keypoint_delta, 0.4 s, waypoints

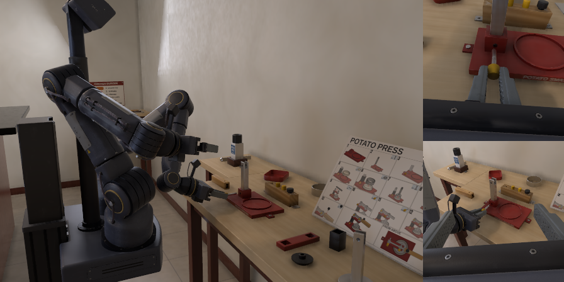R -48 225 1030, 48 27 84, 87 -3 -49, 110. L 35 466 1296, 85 38 37, 40 -1 -92, 15. Base. Camera 500, 0 20 98, 100 2 0

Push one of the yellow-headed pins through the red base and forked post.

R500500500500500500500500500 L503503502495500513508499484 B500500500
